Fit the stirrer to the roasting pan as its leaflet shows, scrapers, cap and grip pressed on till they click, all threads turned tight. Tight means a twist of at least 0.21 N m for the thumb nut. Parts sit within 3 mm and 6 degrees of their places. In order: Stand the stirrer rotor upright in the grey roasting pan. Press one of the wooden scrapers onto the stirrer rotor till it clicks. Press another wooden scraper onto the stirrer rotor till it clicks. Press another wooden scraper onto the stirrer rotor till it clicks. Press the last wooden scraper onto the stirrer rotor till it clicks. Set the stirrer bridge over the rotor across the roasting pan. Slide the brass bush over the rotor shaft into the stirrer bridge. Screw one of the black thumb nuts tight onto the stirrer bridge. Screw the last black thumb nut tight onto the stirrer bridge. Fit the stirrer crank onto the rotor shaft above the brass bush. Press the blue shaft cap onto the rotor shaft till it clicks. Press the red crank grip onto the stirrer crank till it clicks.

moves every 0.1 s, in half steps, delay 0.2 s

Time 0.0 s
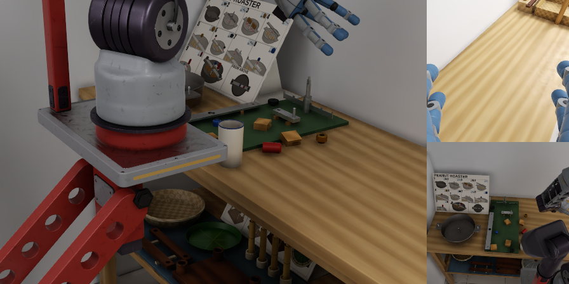C522 R564576579578554469463499407126t518426647i518574647m482574647r482426647e491460558

hold
R503496500509508498500t500504500i500496500m500496500r500504500
R507492500523522497500t500507500i500493500m500493500r500507500
R516488498539540495500t500510500i500490500m500490500r500510500
R526488495554556492500t500510500i500490500m500490500r500510500
R537490492560564490500t500509500i500490500m500490500r500510500
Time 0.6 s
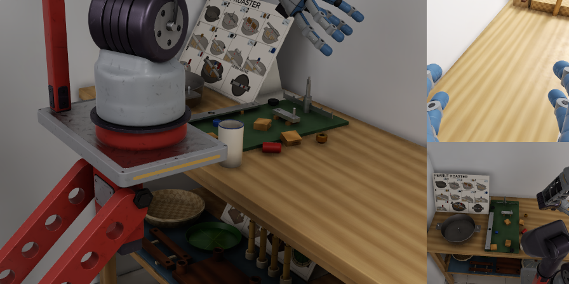C522 R566575578574558465449515416117t518433647i518566647m482566647r482434647e491459556

R546492491560566487500t500506500i500490500m500490500r500510500
R550496490559568485500t500505500i500489500m500489500r500511500
R552500488556570485500t500505500i500489500m500489500r500511500
R554502489555572483500t500507500i500489500m500489500r500511500
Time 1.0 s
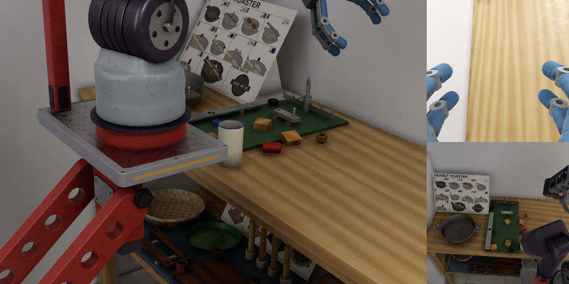C522 R573574577562568461423547457096t518443647i518555647m482555647r482445647e493459554

R556502488554572482500t500508500i500489500m500489500r500511500
R556504488554572482500t500508500i500489500m500489500r500511500
R556506488551574481500t500508500i500489500m500489500r500511500
R558510486548574481500t500508500i500488500m500488500r500512500
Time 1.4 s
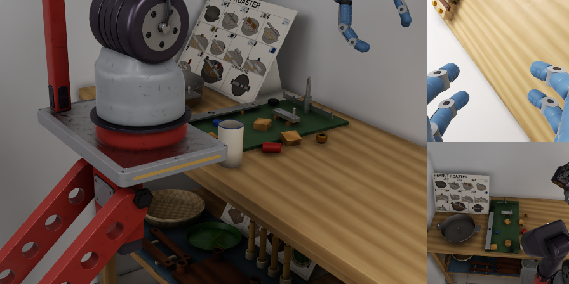C522 R586575574548578461428561533072t518452647i518540647m482540647r482460647e502461553

R560510487548574481500t500508500i500495500m500495500r500505500
R559510485547576482500t500509500i500495500m500495500r500505500
R559512485547578482500t500510500
R559516485544578482500t500504499i500493498m500493498r500507498
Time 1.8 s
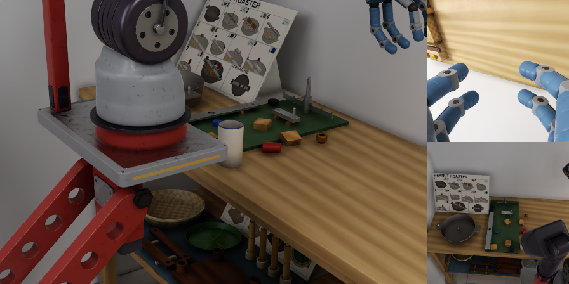C522 R597577571540585465465549580054t518461647i518531647m482531647r482469647e509464553

R559516485544578482500t500515496i500477493m500477493r500523493
R558516486544580482500t500503500i500500499m500500499r500500499
R556518485542580483500t500507499i500496499m500496499r500504499
R558522486541580484500t500496502i500512503m500512503r500488503
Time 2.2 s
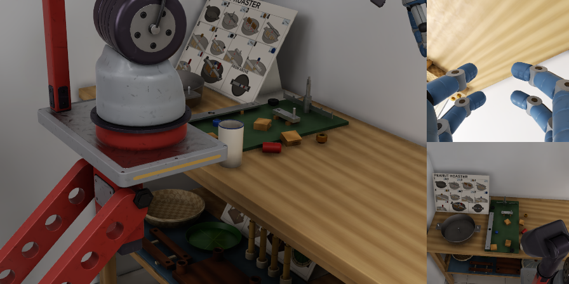C522 R612581568532591474533515593025t518475645i518517643m482517643r482483643e521469551

R558522486541580484500
R556522485541580484500
R556526485541580484500
R555528486539582485500
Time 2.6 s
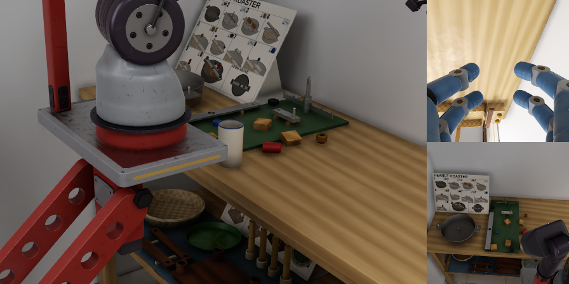C522 R622586566529594482577488563039t518472647i518527646m482527646r482473646e529473550

R553530487539582485500
R552534486540582487500
R550536487542580486500
R549540488542580486500
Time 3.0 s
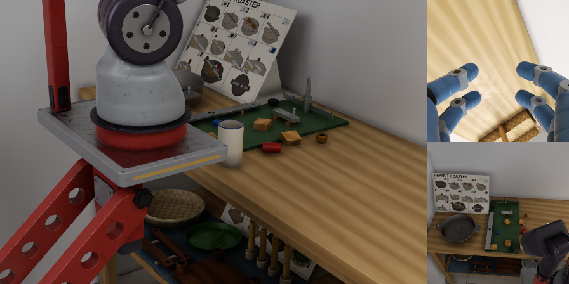C522 R636593563531595492594468491041t518472647i518529646m482529646r482471646e540481546

R546544488542582489500
R544550489543582490500
R540556490544580489500
R533560490542576489500
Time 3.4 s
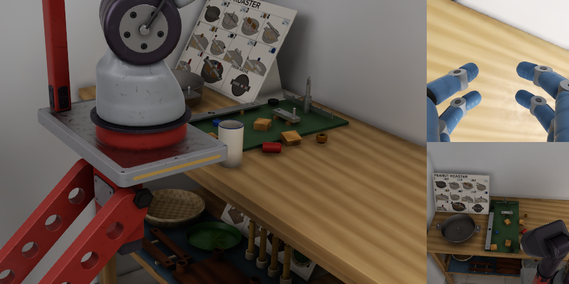C522 R645601561537593499571471436041t518472647i518529646m482529646r482471646e546486545

R525564493537568489500
R516558498531554491500
R509548498524540495500
R502530499513524498500
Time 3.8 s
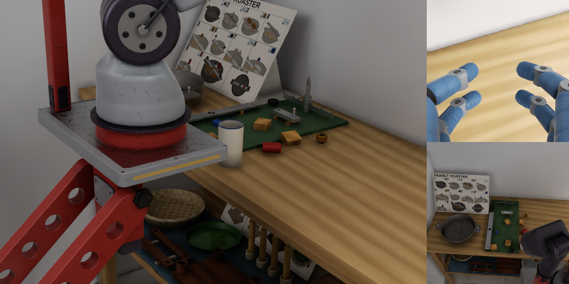C522 R653616560545589504520494402041t518472647i518529646m482529646r482471646e555496543

hold
R500502500502500499500
R500500500
hold
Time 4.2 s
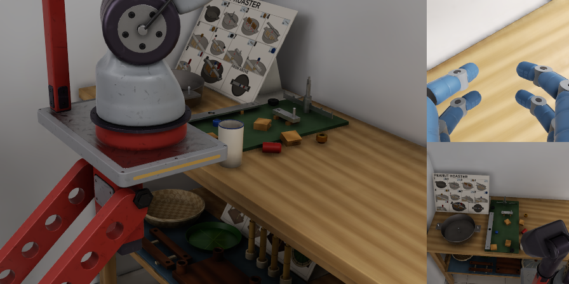C522 R653620560547588505509500400041t518472647i518529646m482529646r482471646e557499543

hold
B500500503
B500500512
B500500525
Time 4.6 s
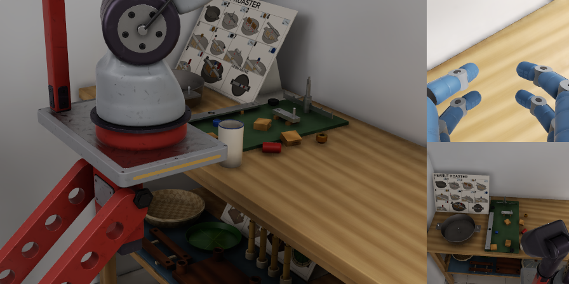C522 R653620560547588505510500400041t518472647i518529646m482529646r482471646e557498543

B500500537
B500500548
B500500557
B500500565
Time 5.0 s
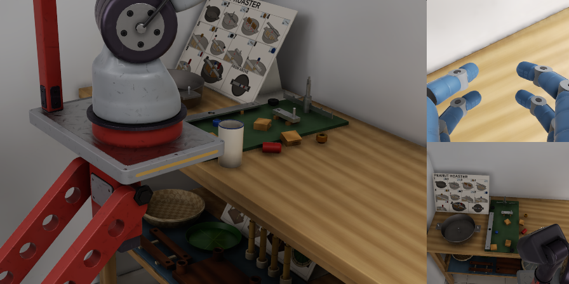C522 R645620583546588510520500402041t518472647i518529646m482529646r482471646e551498556

B500500570
B500500574
B500500576
B500500576
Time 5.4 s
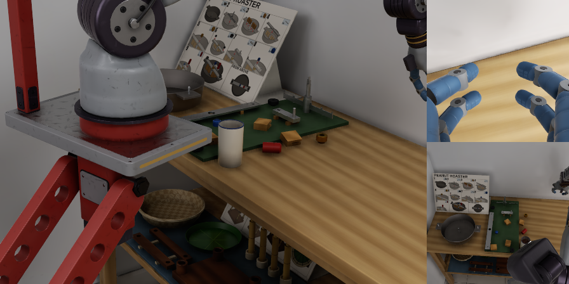C522 R627620620543588518538500407041t518472647i518529646m482529646r482471646e541498574

B500500573
B500500568
B500500562
B500500554
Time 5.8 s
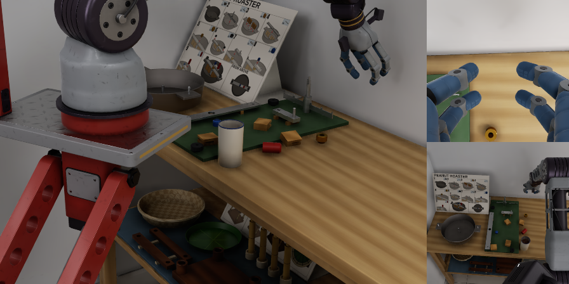C522 R590620666538588528560500420041t518472647i518529646m482529646r482471646e516498602

B500500544
R500500500500500500500 B500500533
B500500521
B500500509
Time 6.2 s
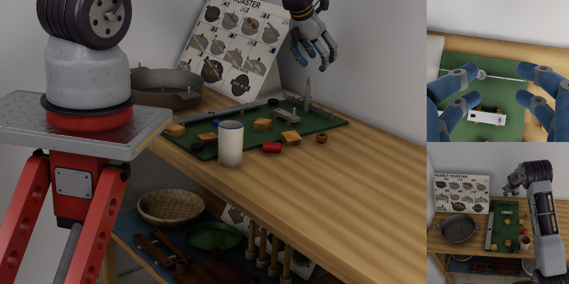C522 R565620686533588533570500429041t518472647i518529646m482529646r482471646e501498613

hold
hold
B500500500
hold
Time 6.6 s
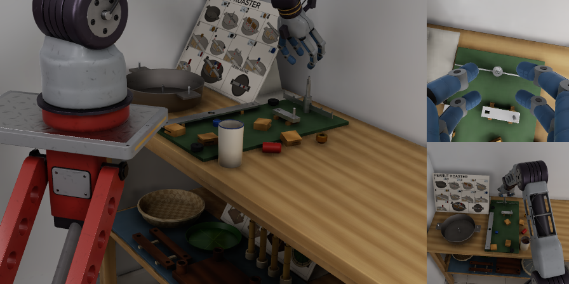C522 R562620688533588533571500430041t518472647i518529646m482529646r482471646e499498614

hold
R500498500e498498501
hold
Re498498501
Re497498500
